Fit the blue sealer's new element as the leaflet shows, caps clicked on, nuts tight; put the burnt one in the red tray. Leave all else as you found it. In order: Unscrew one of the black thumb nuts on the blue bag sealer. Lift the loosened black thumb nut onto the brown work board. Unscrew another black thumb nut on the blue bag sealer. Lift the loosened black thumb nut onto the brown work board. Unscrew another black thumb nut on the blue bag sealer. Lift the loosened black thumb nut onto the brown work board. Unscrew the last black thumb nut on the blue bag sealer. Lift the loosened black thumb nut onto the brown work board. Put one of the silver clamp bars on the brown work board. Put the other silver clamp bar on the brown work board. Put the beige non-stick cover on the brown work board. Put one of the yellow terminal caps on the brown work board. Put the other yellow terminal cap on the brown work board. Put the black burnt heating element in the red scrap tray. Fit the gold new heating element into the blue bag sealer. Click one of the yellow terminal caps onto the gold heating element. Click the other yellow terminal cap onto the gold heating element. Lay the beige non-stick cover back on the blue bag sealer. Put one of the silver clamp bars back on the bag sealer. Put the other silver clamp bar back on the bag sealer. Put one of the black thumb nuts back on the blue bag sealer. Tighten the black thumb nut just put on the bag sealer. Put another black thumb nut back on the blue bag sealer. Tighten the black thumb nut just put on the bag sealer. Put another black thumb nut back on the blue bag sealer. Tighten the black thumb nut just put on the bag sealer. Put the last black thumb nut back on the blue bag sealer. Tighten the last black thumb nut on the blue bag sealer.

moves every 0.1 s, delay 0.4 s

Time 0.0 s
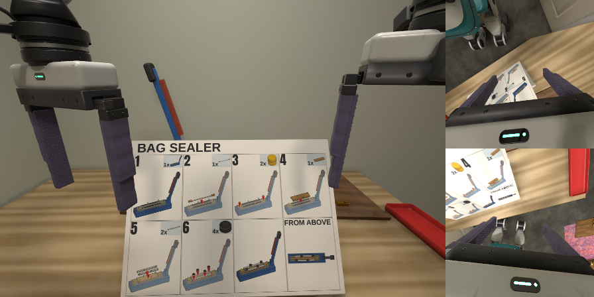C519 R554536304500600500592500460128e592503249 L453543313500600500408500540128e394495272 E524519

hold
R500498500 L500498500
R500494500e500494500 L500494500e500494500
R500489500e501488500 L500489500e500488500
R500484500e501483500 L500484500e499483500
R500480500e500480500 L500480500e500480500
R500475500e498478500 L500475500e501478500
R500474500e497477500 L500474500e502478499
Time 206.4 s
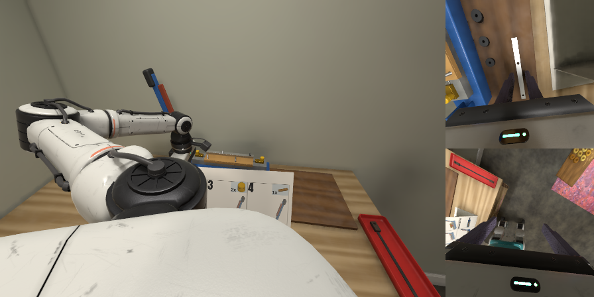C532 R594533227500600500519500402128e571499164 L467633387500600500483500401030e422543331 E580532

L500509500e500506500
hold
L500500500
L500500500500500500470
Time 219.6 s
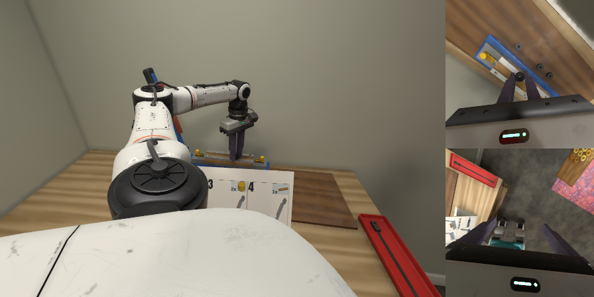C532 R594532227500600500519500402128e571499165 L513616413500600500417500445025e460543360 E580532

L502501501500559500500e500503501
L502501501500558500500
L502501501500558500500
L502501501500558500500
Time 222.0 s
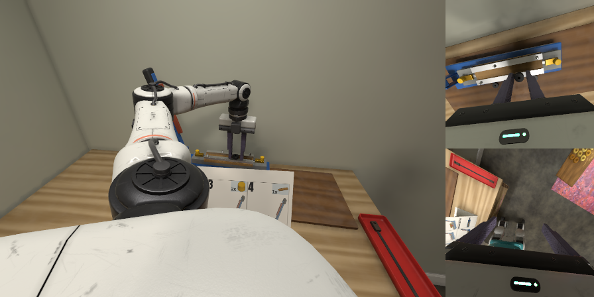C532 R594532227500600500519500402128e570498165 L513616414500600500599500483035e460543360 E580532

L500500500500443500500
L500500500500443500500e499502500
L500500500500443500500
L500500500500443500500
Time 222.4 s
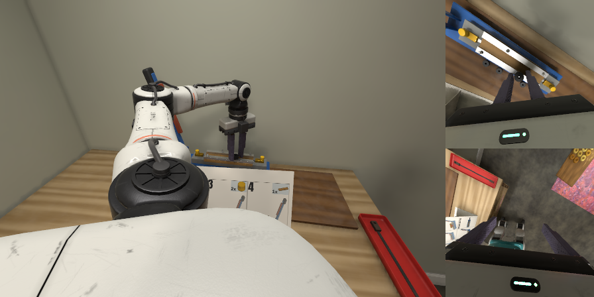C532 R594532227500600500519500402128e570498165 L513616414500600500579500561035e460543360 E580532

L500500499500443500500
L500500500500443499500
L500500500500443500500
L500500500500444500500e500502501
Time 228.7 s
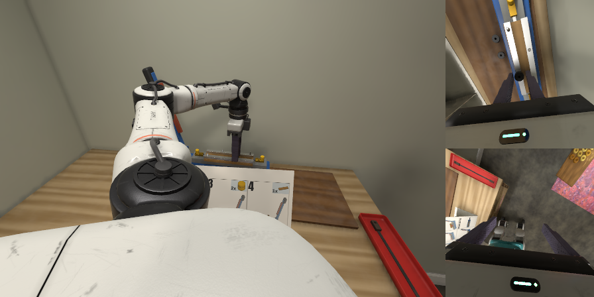C532 R594531227500600500519500402128e570498165 L513616414500600500514500599034e461542360 E580532

L500500500500443500500
L500500500500443500500
L500500500500443500500
L500500499500443500500
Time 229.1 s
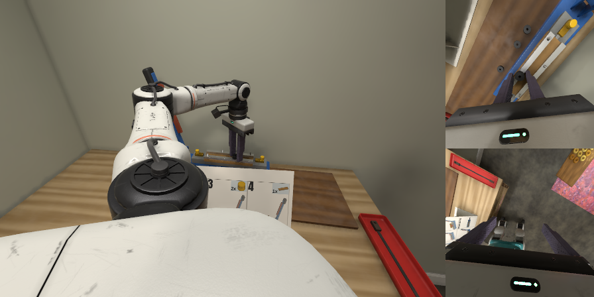C532 R594532227500600500519500402128e570499165 L513616414500600500434500575034e460543360 E580532

L500500499500444500500
Re501500500 L500500500500444499500e500503500
L500500500500443499500
L500500500500443500500
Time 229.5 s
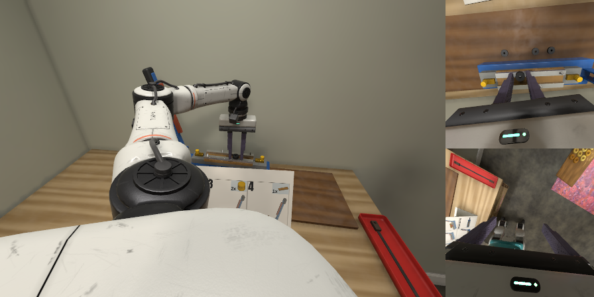C532 R594532227500600500519500402128e571499165 L513616414500600500400500497034e460542360 E580532

L500500500500443500500
L501500500500443500500
L500500500500447500479
L500500500500468500500
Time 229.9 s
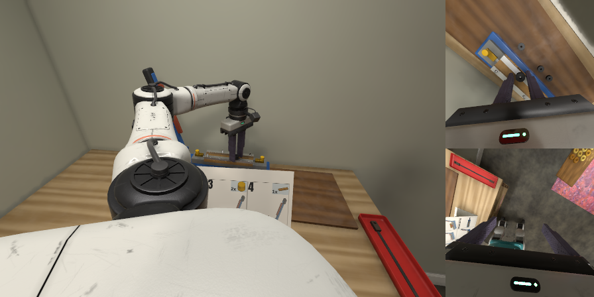C532 R594532227500600500519500402128e571499165 L513616413500600500438500422034e460543360 E580532

L500500500500489500500
hold
L500500500
hold
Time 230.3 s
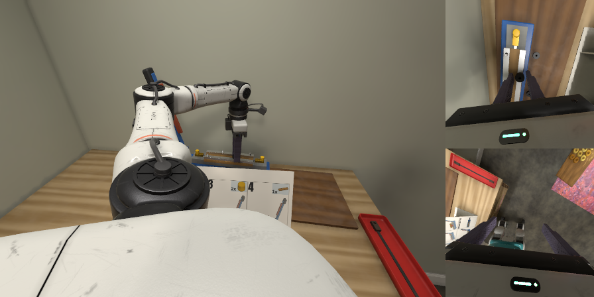C532 R594532227500600500519500402128e571499165 L513616413500600500518500402034e461542360 E580532

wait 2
L500500500500524500500
L500500500500549500500e498503500
Re498497499 L500500500500556500500
L500500501500556500500
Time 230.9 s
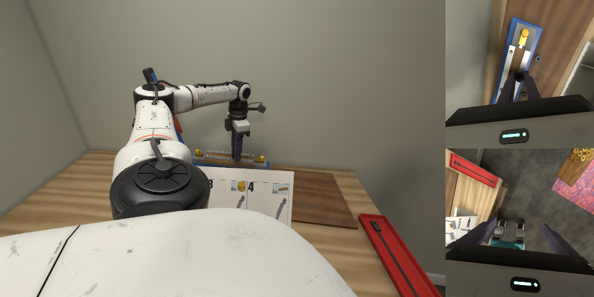C532 R594532227500600500519500402128e571499165 L513616413500600500527500404025e461542360 E580532

L500500501500557500500
L500500501500557500500
L500500501500557500500
L501500502500557500500e500503501
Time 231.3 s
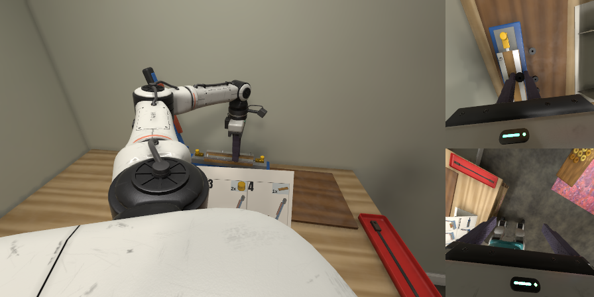C532 R594532227500600500519500402128e570498165 L513616413500600500470500405025e460543360 E580532

L501500502500557500500
L501500502500557500500
L501500502500557500500
L502500502500557500500
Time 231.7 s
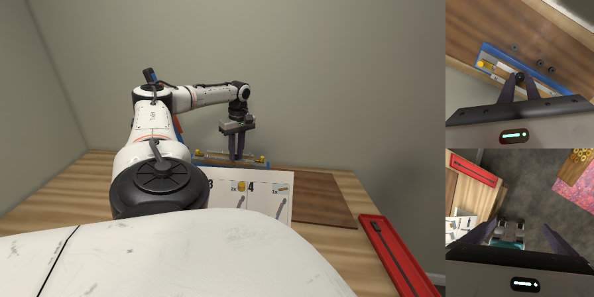C532 R594532227500600500519500402128e570498165 L513617413500600500408500462025e460542360 E580532

L502500502500557500500
L502500502501557500500
L503500501501557499500e499502501
L503500501500557499500
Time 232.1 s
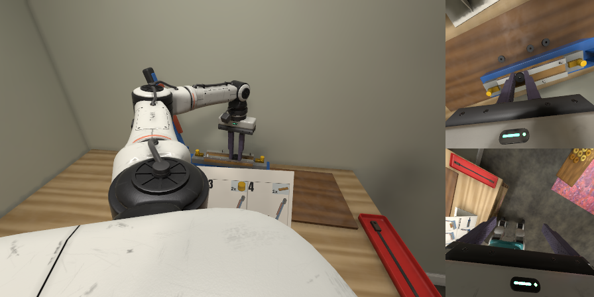C532 R594532227500600500519500402128e570498165 L512616413500600500411500546025e460543360 E580532

L503500501500557499500
L503500500500557499500
L503500500500557499500
L503501500500557500500
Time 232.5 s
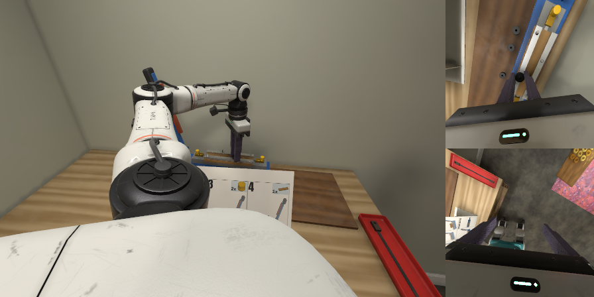C532 R594532227500600500519500402128e570498165 L512616413499600500489500599025e460543360 E580532

L503501500500557500500e500503501
L503501499499557500500
L502501499499557500500
L502501499500553500510
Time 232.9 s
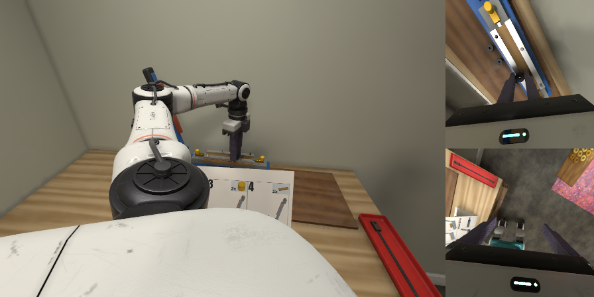C532 R594532227500600500519500402128e570498165 L512616414500600500561500579025e460542360 E580532

L502501499500533500500
hold
L501500499499502500500
hold
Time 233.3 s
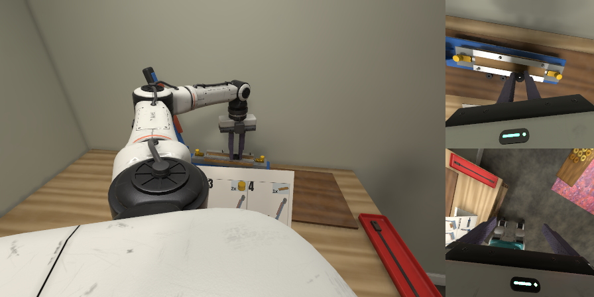C532 R594532227500600500519500402128e570498165 L513616414500600501600500495025e460543360 E580532

L500500500
L500500500500495500500
L500500500500475500500
L500500500500454500500
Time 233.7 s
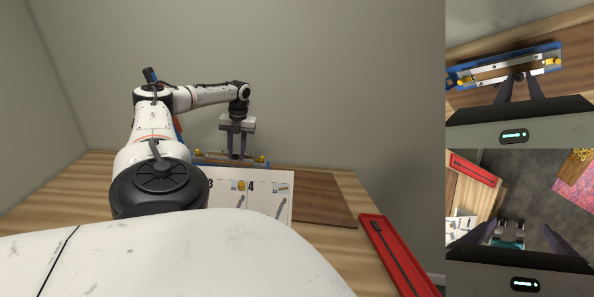C532 R594532227500600500519500402128e570498165 L513616413500600500597500475035e460543360 E580532

L500500500500445500500
Re501500500 L500500500500444500500e499503500
L500500500500443500500
L500500500500443500500
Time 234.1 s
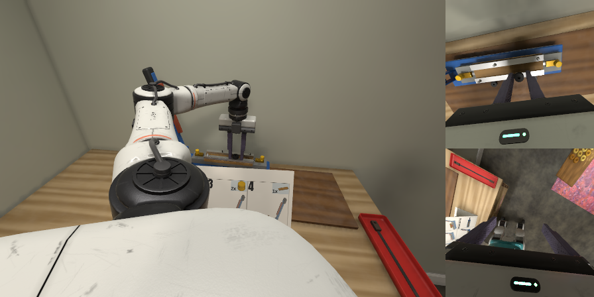C532 R594532227500600500519500402128e570498165 L513616413500600500600500501035e461542360 E580532

L499501500500443501500
L500500500500443500500
L501500500500444500500
L500500500500444500500
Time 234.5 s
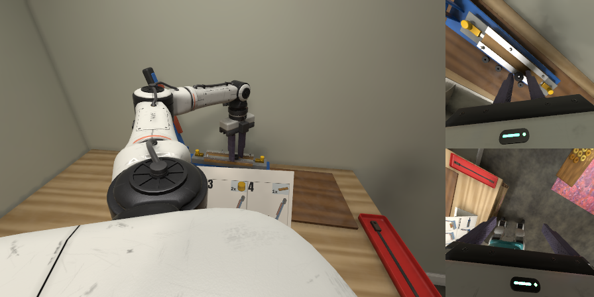C532 R594532227500600500519500402128e570498165 L513616413500600500564500577035e460543360 E580532

L500500500500443500500
L500500500500443500500e499502500
L500500500500443500500
L500500500500443500500
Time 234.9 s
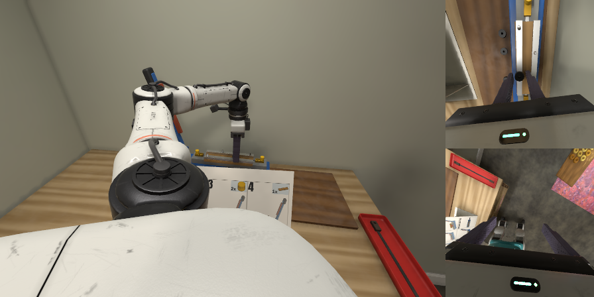C532 R594532227500600500519500402128e570498165 L513617414500600500493500600035e460543360 E580532

L500500500500443500500
L500500500500443499500
L500500500500443499500
Re501500500 L500500499500444500500e500503500
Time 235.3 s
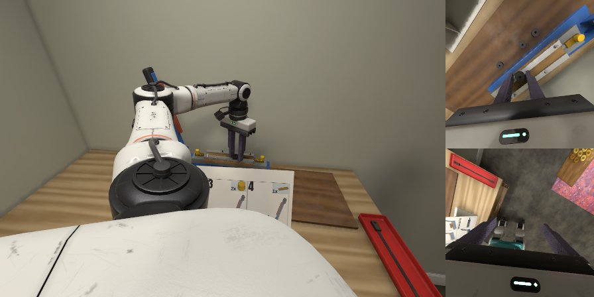C532 R594532227500600500519500402128e570498165 L513616414500600500419500559035e461543360 E580532

L500500500500444500500
L501500500500443500500
L500500500500443500500
L500500500500443500500
